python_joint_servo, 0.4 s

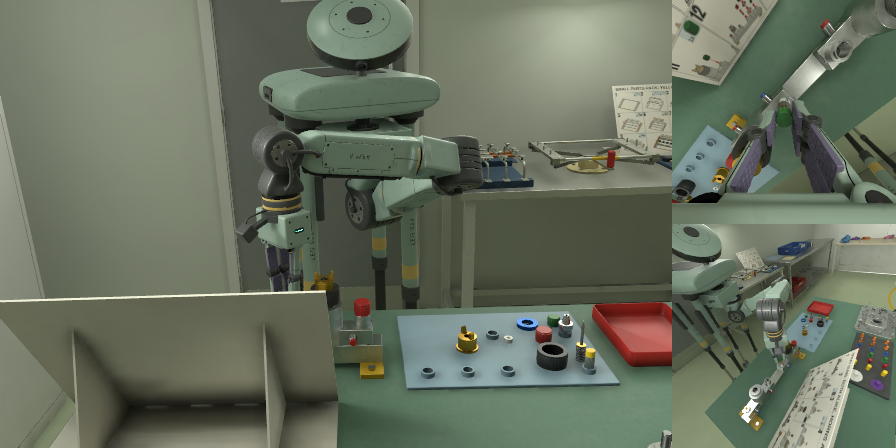R joints -15 115 77 93 64 100 -17, 621 -293 990, 0 0 -100, -91 -42 0, 20. Torso joints 578. Base. Camera 1548 -450 1425, -92 24 -32, 27 96 -5
arm.servo_j([-0.270, 2.014, 1.350, 1.622, 1.109, 1.745, -0.305])
arm.gripper.move(0.020)
torso.move(0.578)
base.move(0.000, 0.000, 0.000)

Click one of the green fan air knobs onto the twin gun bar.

arm.servo_j([-0.273, 2.005, 1.357, 1.631, 1.116, 1.736, -0.307])
arm.gripper.move(0.016)
